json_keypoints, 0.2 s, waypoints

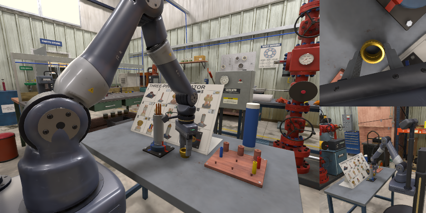R 476 -83 28, 0 0 -100, 56 83 0, 46. Base. Camera -39 -364 319, 76 62 -18, 63 -78 -1
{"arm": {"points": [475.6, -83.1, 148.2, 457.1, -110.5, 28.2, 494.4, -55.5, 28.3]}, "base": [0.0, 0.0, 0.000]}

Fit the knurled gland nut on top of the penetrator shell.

{"arm": {"points": [475.4, -83.1, 152.6, 458.8, -107.8, 32.6, 492.2, -58.3, 32.6]}, "base": [-0.1, 0.0, 0.000]}
